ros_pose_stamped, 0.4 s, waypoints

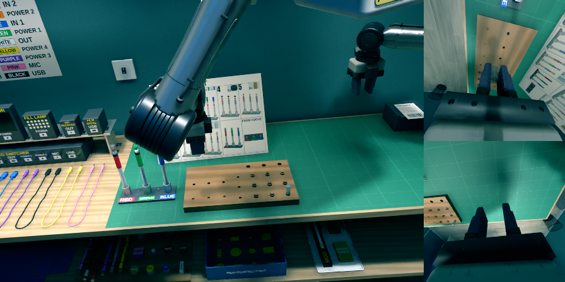R 210 -260 249, 0 0 -100, -39 -92 0, 32. L 292 312 202, 0 0 -100, 90 -44 0, 15. Base. Camera -465 608 770, 75 -34 -56, -47 -88 -9
right_pose: {position: {x: 0.2098, y: -0.2602, z: 0.2488}, orientation: {x: 0.980, y: -0.199, z: 0.000, w: 0.000}}
right_gripper: {position: 0.0324}
left_pose: {position: {x: 0.2925, y: 0.3116, z: 0.2021}, orientation: {x: 0.849, y: 0.529, z: 0.001, w: 0.002}}
left_gripper: {position: 0.0153}
base: {forward: 0.0000, left: 0.0000, turn_left: 0.000}

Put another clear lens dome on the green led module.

right_pose: {position: {x: 0.2098, y: -0.2603, z: 0.2486}, orientation: {x: 0.980, y: -0.199, z: 0.000, w: 0.000}}
left_pose: {position: {x: 0.3524, y: 0.3891, z: 0.2519}, orientation: {x: 0.713, y: 0.701, z: 0.000, w: 0.002}}
left_gripper: {position: 0.0104}
base: {forward: -0.0001, left: -0.0001, turn_left: 0.000}
